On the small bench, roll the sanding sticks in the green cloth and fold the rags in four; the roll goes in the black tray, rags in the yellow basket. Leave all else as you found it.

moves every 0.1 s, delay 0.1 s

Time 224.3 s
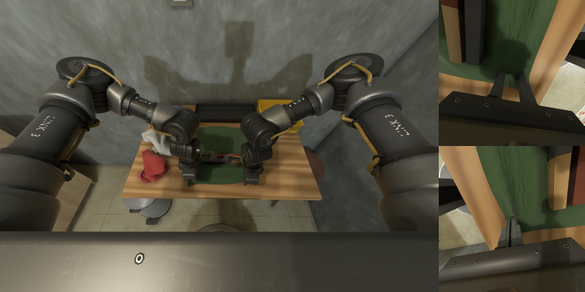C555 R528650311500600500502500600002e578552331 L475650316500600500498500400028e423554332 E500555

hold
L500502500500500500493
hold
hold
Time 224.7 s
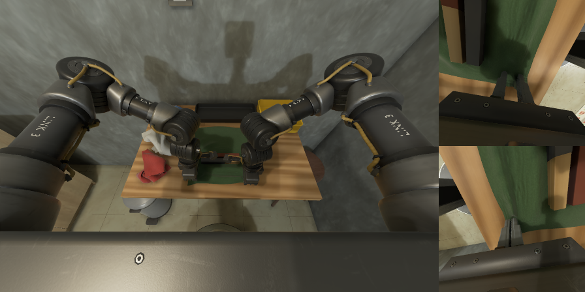C555 R528650311500600500502500600002e578552331 L475650316500600500497500400021e423554332 E500555

hold
L500502500500500500492
hold
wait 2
L500502501500500500495
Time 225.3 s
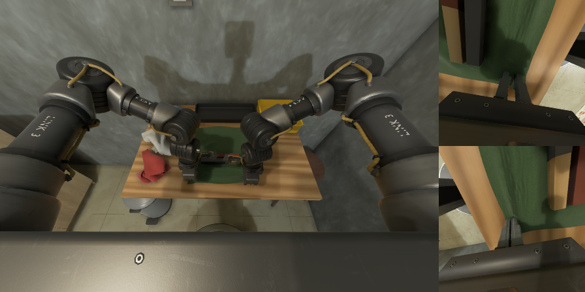C555 R528650311500600500502500600002e578552331 L475650316500600500497500400014e424554332 E500555

hold
L500502500500500500497
hold
hold
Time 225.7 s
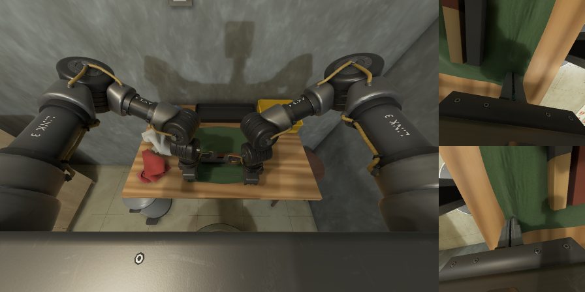C555 R528650311500600500502500600002e578552331 L475650316500600500497500400002e424554332 E500555

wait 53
R500499501 L499499500
R500495501 L499495500
R500490502 L500491501
R500486502 L500488502
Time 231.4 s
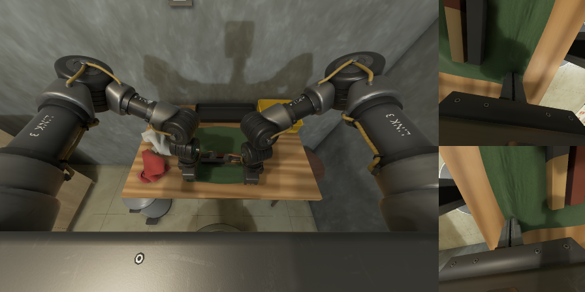C555 R528649311500600500502500600002e578551331 L475649315500600500497500400002e423553331 E500555

R500485503498500501500 L500486503497500500500
R500484505496500502500 L500486505495500499500
R501485507494500502500 L500487507493499498500
R500486508493500502500 L500488508492499498500
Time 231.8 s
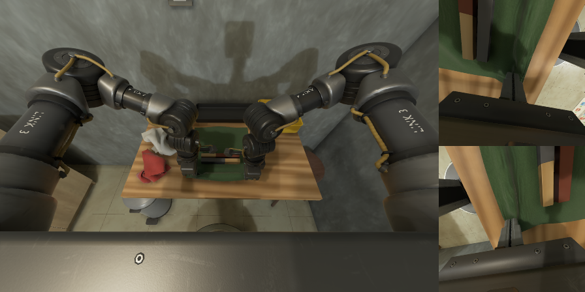C555 R528643313499600497502504600002e580547330 L475644317501600496497496400002e421549331 E500555

R500487509493500502500 L500489509492500498500
R500487510493500502500 L500489509493500498500
R501488511493500502500 L500490510493500498500
R500489512493500502500 L500491511492500498500
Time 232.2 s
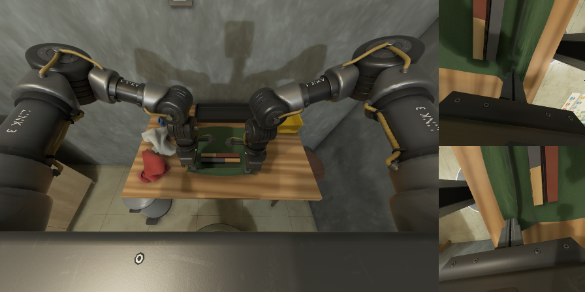C555 R529638316496599487502513599002e586543329 L475639320504599485498485401002e417547330 E500555

R500491513493500502500 L500493512492500498500
R500492514493501502500 L500493512492499498500
R500493513493501502500e502496499 L500495513493499498500
R500494514493501502500e502496500 L501495513493499498500
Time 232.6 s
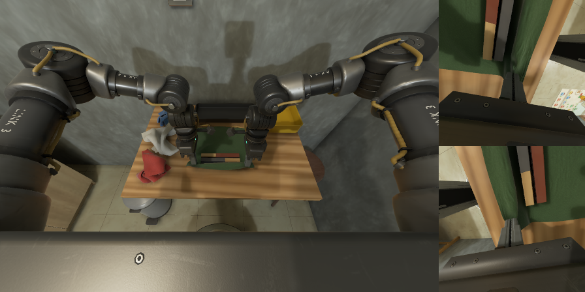C555 R529634322493597477502523597002e589541328 L475636325507596475498475403002e415545330 E500555

R500495515493500502500e500497501 L501497513493500498500
R501497515493500502500e498500501 L500499513492500498500
R501498515493501502500e496502501 L500500512492499498500
R500500515492501502500e493505502 L500501510492499498500
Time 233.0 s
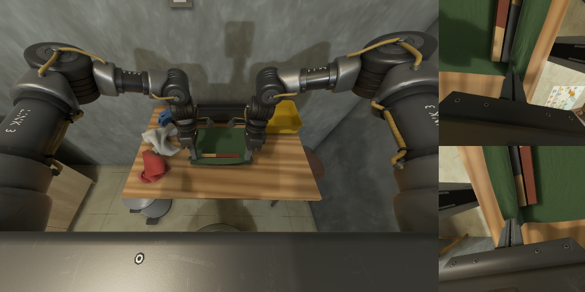C555 R529633327490594468502532595002e588541328 L475636330509593465498465406002e417546330 E500555

R500501514491501503500e491505502 L500501508491499498500
R500502513491501503500 L500503507491499498500
R501504512491501503500 L500504507491499498500
R500505512490501502500 L500504508491499498500
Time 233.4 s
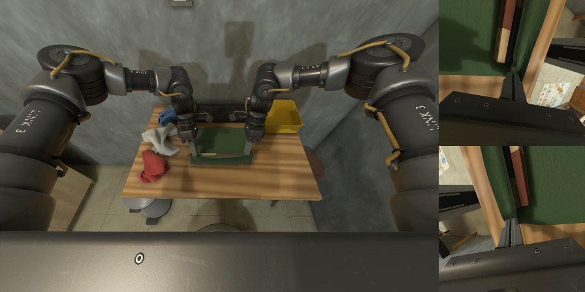C555 R529633333486589457502544590002e585542329 L475636334513588454498454411002e421548331 E500555

R501507511490501502500 L500505507491499498500
R500508510490502502500 L500506506491498498500
R500510509490502502500 L500507505491498499500
R501511508490502502500 L500506505491498499500
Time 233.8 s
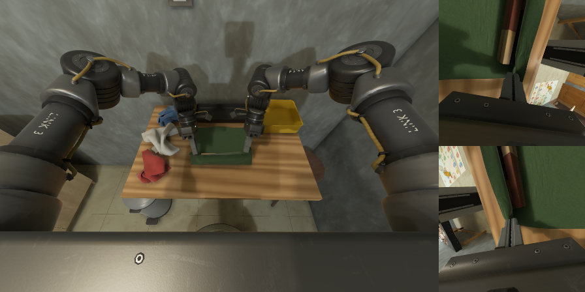C555 R529636337482582445502556583002e578546331 L475638336516581443498443418002e428551332 E500555

R501510506491501502500 L500506504492499498500
R500509504493501502500 L500506503494499498500e519506500
R499506503495501501500 L500505501496499499500e514502500
R499504501497501501500 L500502500497499500500e509500500
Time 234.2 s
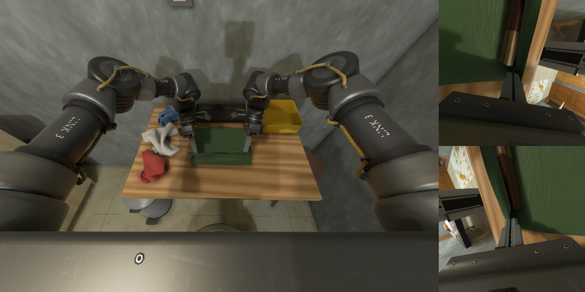C555 R529640340478574437502565576002e568552331 L475641338519574436498435424002e437555332 E500555

R500502500 L500501500e504500500
R501502500499500500500 Le501501500
hold
hold
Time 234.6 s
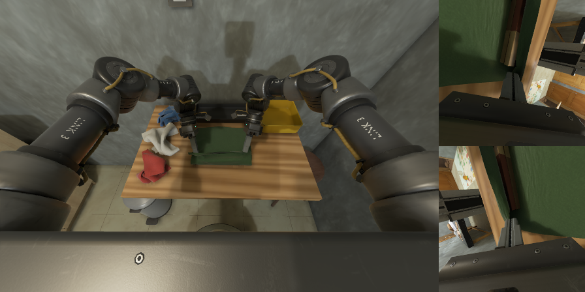C555 R529641340478573435502567574002e564554331 L475641338519573434499433425002e439555332 E500555

hold
hold
hold
R501500499
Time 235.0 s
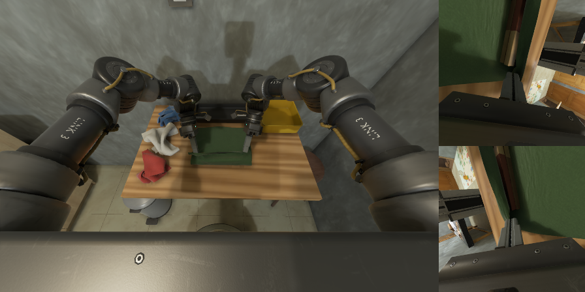C555 R529641340478573435502567574002e564554331 L475641338519573434499433425002e439555332 E500555

hold
hold
hold
R500500500 L500500501
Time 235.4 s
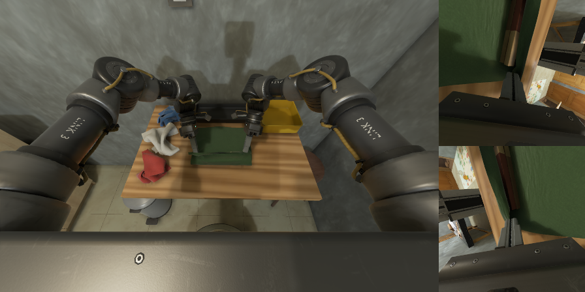C555 R529641340478573435502567574002e564554331 L475641338519573434499433425002e439555332 E500555

R500501501499500500500 L500501502499500500500
R500503503 L500503503498500500500
R500505505498500500500 L500504504498500500500
R500506505498500500500 L500504505498501500500
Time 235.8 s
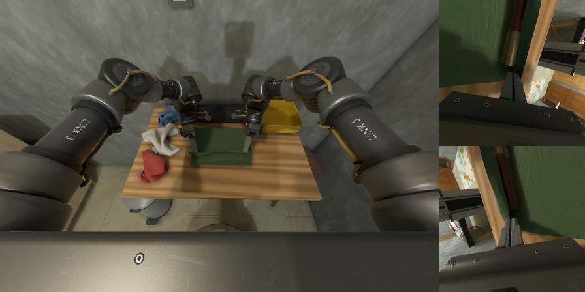C555 R529641341478572434502568574002e563555331 L475642339519572433499432427002e441555332 E500555

R500505504498500500500 L499503505
R500504503 L500502504499500500500
R501502502499500500520 L500501502499500500520
L500501501
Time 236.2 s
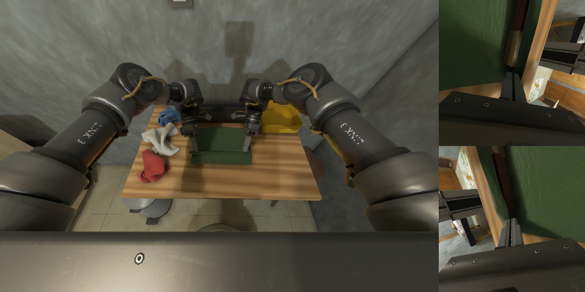C555 R529643342478570433502569572004e557558331 L475643341519570432498430428002e447558331 E500555

R500500500 L500500501500500500500
L500500500
L500500500
R500499502502500500500 L499499502501500500500
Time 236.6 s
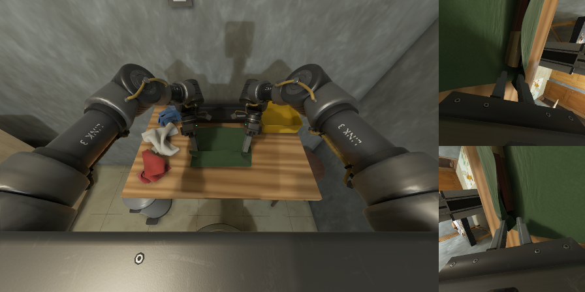C555 R529643342478570432502570572022e556558331 L475643341519570432498430428022e448558331 E500555

R500498506503500501500 L500498506503499499500
R501496513505501501500 L500497512505499499500
R500496517507502502508 L500495517507498498508
R499493516510502502500 L501492517510498497500
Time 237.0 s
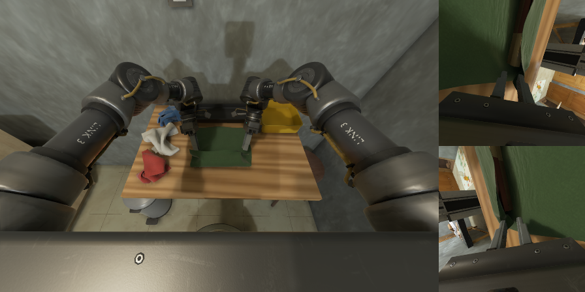C555 R529642346476573436502566575022e557557331 L475642344521573435498434425022e447557331 E500555

R499490512511502503500 L502489513511498497500
R499486507512502503500 L502487506512498496500
R498483503513502504500 L503484502512498496500
R497482500513502504500 L503482501513498496500
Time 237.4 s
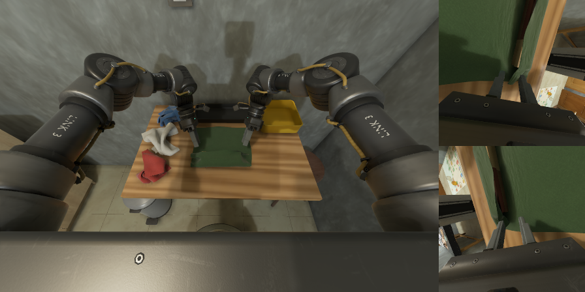C555 R529638350472581448501554584030e568552331 L476638348526581447498446416030e436553332 E500555

R497483499512502504500 L503483500513498496500
R498485500511502503500 L502485499511498496500
R497487500510502503500 L502487499509498497500
R497490500507502502500 L502490500507499498500
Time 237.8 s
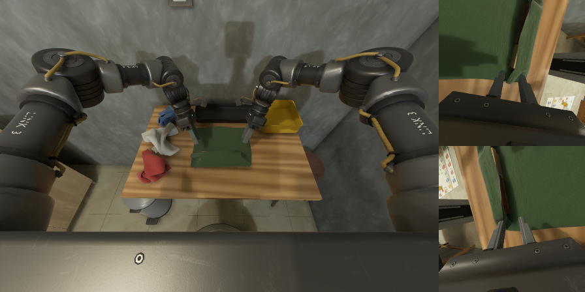C555 R528632350467587463502539592030e586548329 L477632348531587462498460408030e417549331 E500555

R499494500504501502500 L502494500505499498500
R500497500502500501500
L500499500
hold
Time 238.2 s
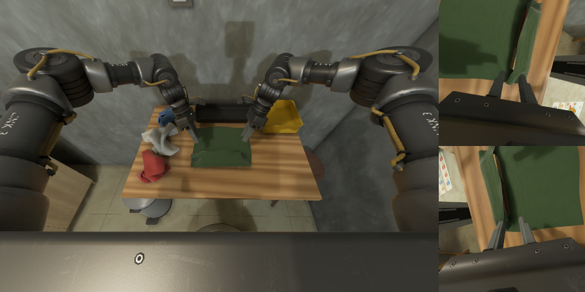C555 R527630350465588469502534594030e592547328 L478630348534588467498466406030e411548329 E500555

hold
hold
R499501497501500500540 L500500498502500500520
R498502495502500501540 L500500495505500499500
R496504490505501502540 L501499491510500497500
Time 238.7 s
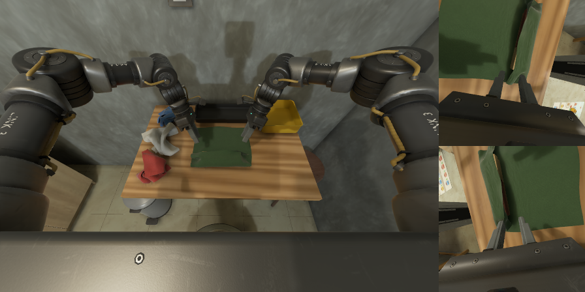C555 R527630349465589469502533594035e592547327 L477630348534589469498468405032e411548329 E500555

R495505487507501504534 L501498488513500496500
R494506484509501504500 L502496487516500495500
R494506484509501505500 L502496486517500495500e470499488
R493506484509501505500 L502496486517500495500e473499488
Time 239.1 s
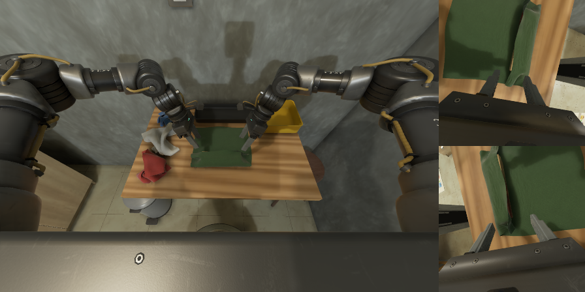C555 R525632344461589479502524597076e600550325 L478629344539591486497486401050e400549326 E500555

R493506484509501505500 L502496486517500495500e475501489
R494508483509501504500 L502497486517500495500e478506489
R494505485509500504500 L502495486517500495500e481507490
R493507485508500504500 L502497486517500496500
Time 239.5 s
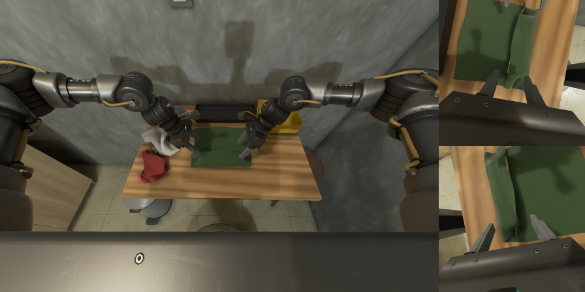C555 R523635338455589491502511599076e608555321 L479627338545589507497510401050e391549321 E500555

R492508486508501504500 L502498487518500496500
R491511488506501503500 L502499489518500496500
R491514491505500503500 L502501490517500497500
R490516496 L502503492517500498500
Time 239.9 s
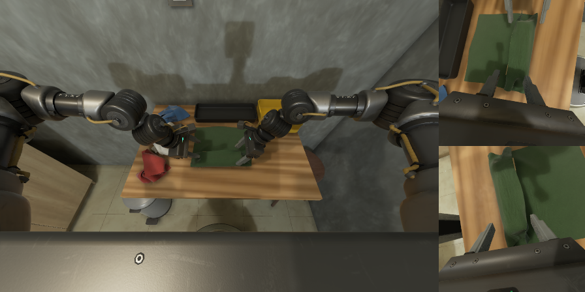C555 R519638333451587500502502600076e611559319 L480626333549582528498534406050e385553318 E500555

R490517499 L503506493518500499500
R491517500 L503508493519500499500
R491515500 L503508494518500499500
R493512500 L502507495516500499500
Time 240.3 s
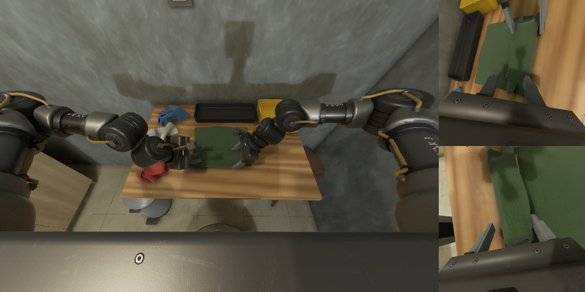C555 R516645332450587501502500600076e609565320 L481628330551572547498556417050e384564316 E500555

R494510499 L502506495515500499500
R496507500 L500504497511500500500
R498504500 L499503498507500500500
hold
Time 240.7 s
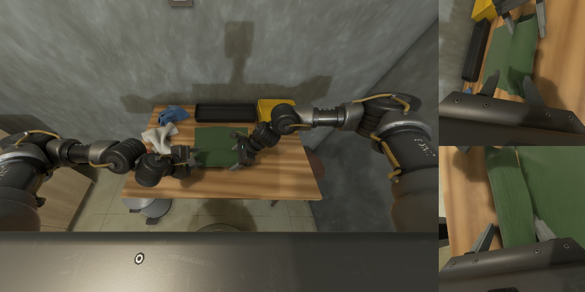C555 R514648333450587501502500600076e606568321 L481631329551562559498569428050e379585305 E500555

hold
R500500500
hold
hold
hold
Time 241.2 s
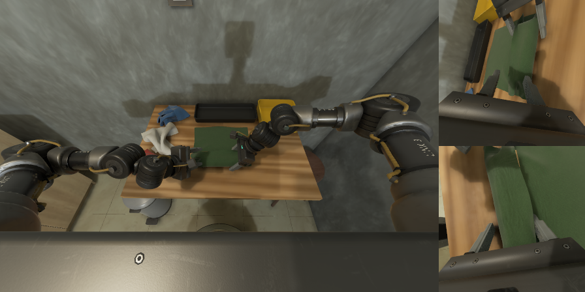C555 R513649332450587501502500600076e606569320 L481631329552561560498571429050e377590301 E500555

R500500501500500500492
R500500502500500500484
R500500503
R500499503500500500478
R500499504
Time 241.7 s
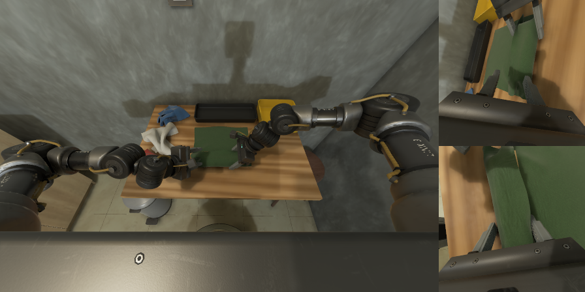C555 R513649333450587501502500600060e606569321 L481631329552561560498571429050e377590301 E500555

R500500504500501500491
R500500503
R500500502500500500500
hold
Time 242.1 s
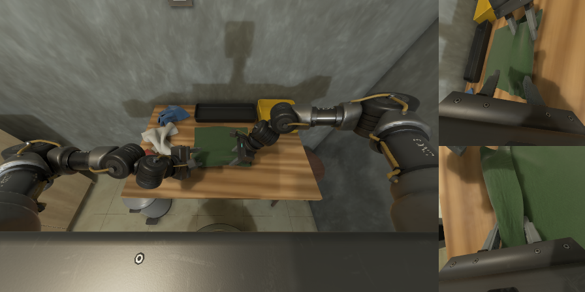C555 R513649335450587501503500600043e606569321 L481631329552561560498571429050e377590301 E500555

hold
hold
R500500500500500500492
hold
R500500501
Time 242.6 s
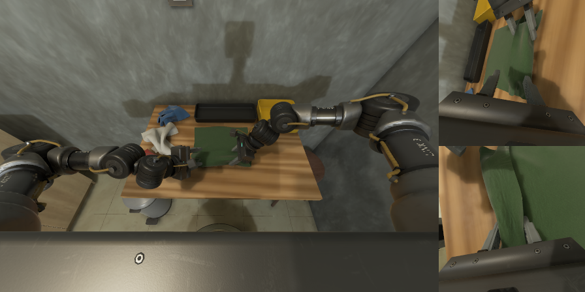C555 R513648335450587501502500600043e605568321 L481631329552561560498571429050e377590301 E500555

hold
hold
R501501500500500500490
R500501500500499500490
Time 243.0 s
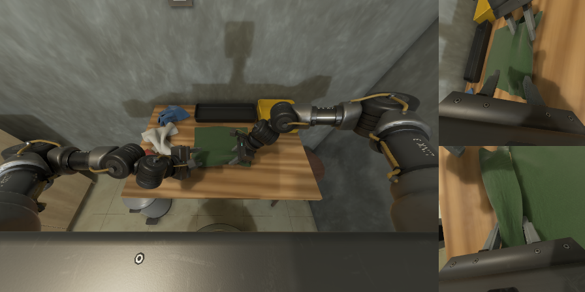C555 R513648335450587502503500600041e605568321 L481631329552561560498571429050e377590301 E500555

R501502500500499500490
hold
hold
R500503500
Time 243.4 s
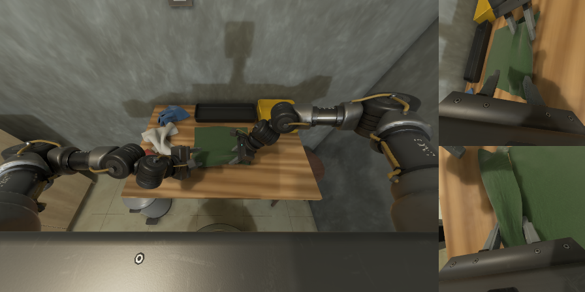C555 R513648335450586502504500600041e606568321 L482631329552561560498571429050e377591301 E500555

hold
hold
hold
hold
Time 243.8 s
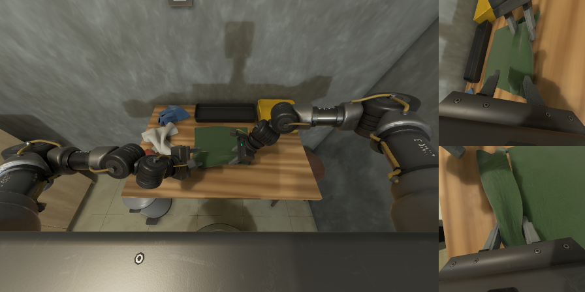C555 R513648335450586502504500600040e606569321 L481631329552561560498571429050e377590301 E500555

hold
hold
hold
hold
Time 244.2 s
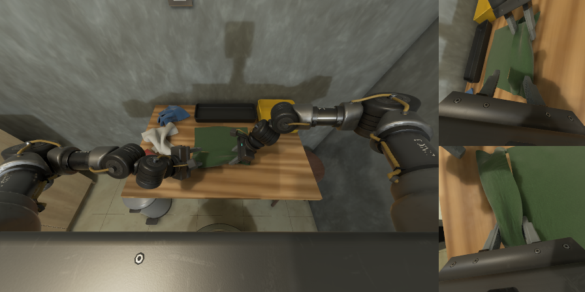C555 R513648335450586503504500600040e606569321 L481631329552561560498571429050e377590301 E500555

hold
hold
hold
hold
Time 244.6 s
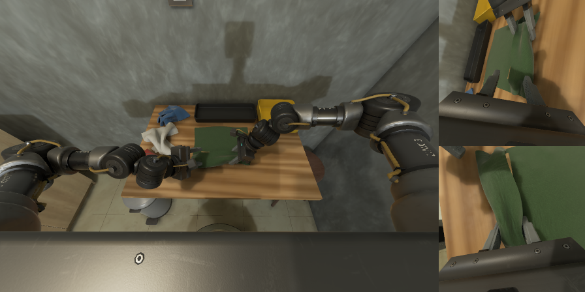C555 R513648335450586502504500600040e606569321 L481631329552561560498571429050e377590301 E500555

hold
hold
hold
hold
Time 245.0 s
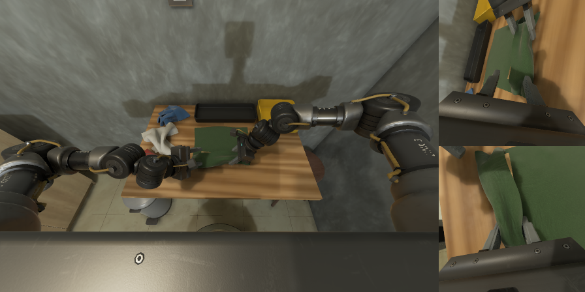C555 R513648335450586502504500600040e606569321 L481631329552561560498571429050e377590301 E500555

hold
hold
hold
hold
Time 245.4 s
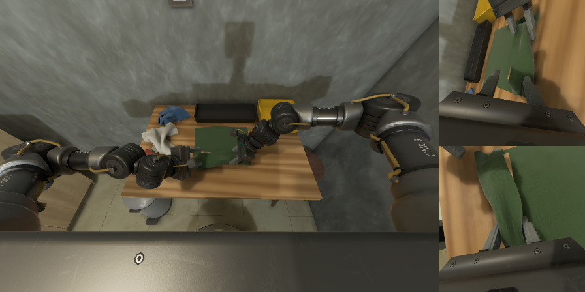C555 R513648335450586502504500600040e606569321 L481631329552561560498571429050e377590301 E500555

hold
hold
hold
hold
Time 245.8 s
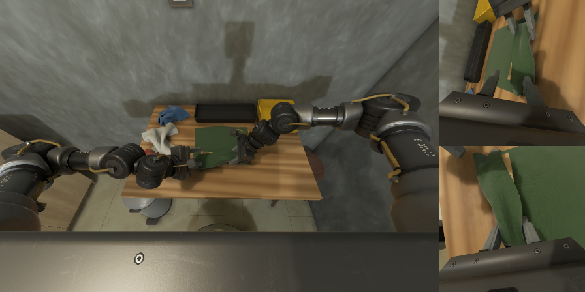C555 R513648335450586502504499600040e606569321 L481631329552561560498571429050e377590301 E500555

hold
hold
R500501500
R500499500498498499500e498494502
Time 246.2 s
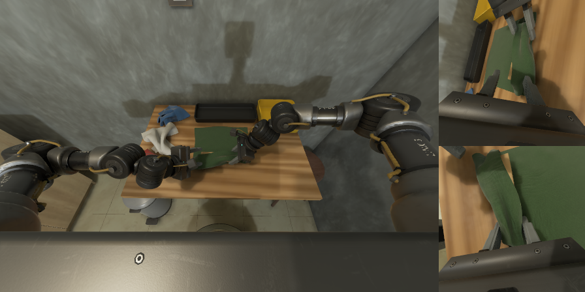C555 R513648335449586502504499600040e606568321 L481631329552561560498571429050e377590301 E500555

R500497501494499499500e494492504
R500495501490499500500
R500494500487499501500
R500493500485499501500
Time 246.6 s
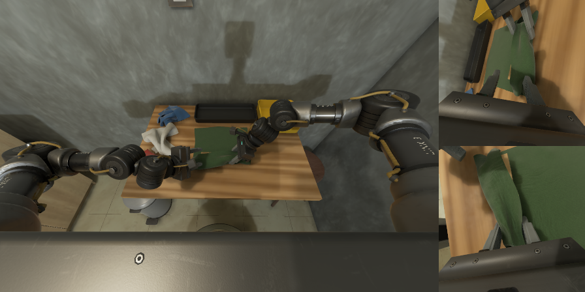C555 R514647336450586495503508600040e604567322 L482631329552561560498571429050e377591300 E500555

R500494500485499500500
R500495500485499500500
R499495499485498501500
R500495499485498501500
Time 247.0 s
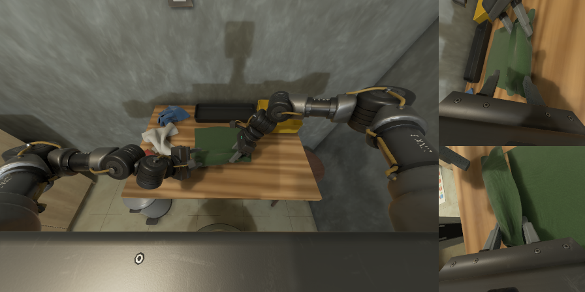C555 R514645336450584480503525597040e601566323 L481631329552561560498571429050e377591300 E500555

R500495500485498501500
R500496500485499501500
R500497500485499501500
R500498499485499501500
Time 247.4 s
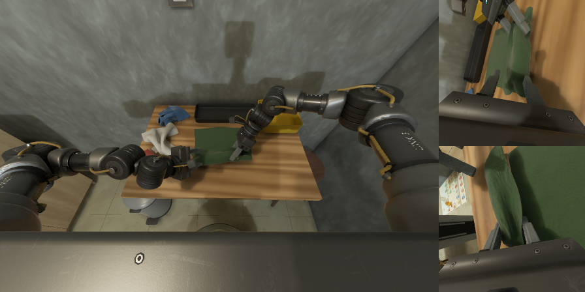C555 R513643336449578463502544590040e596566325 L481631329552561560498571429050e377591300 E500555

R500497500485499501500
R500498499485499501500
R500497500486499501500
R500498500488499501500
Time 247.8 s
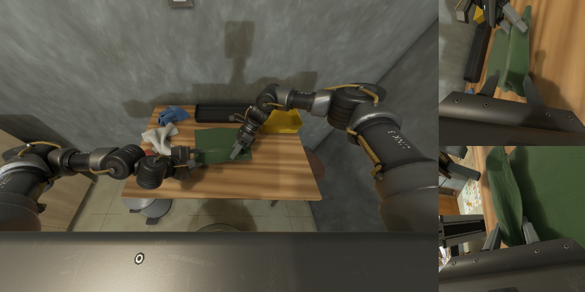C555 R513643336449569449502561579040e588567327 L481631329552561560498571429050e377591300 E500555

R500498500491499501500
R500500499494499501500
hold
hold
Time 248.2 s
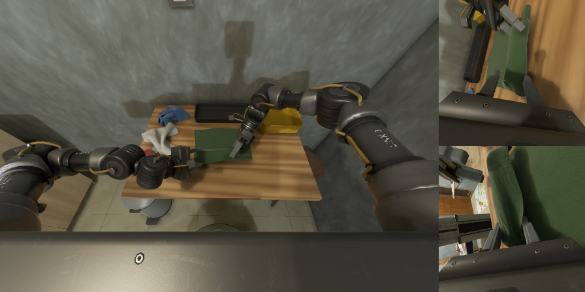C555 R513642336449562440502570571040e581567329 L482631329552561560498571429050e377591300 E500555

R500499499
hold
hold
hold
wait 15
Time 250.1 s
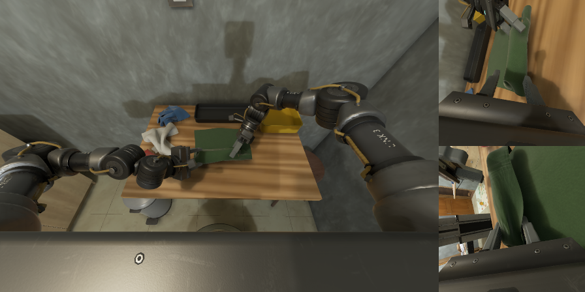C555 R513642336449561440502571571040e581567329 L481631329552561560498571429050e377591300 E500555

hold
hold
hold
hold
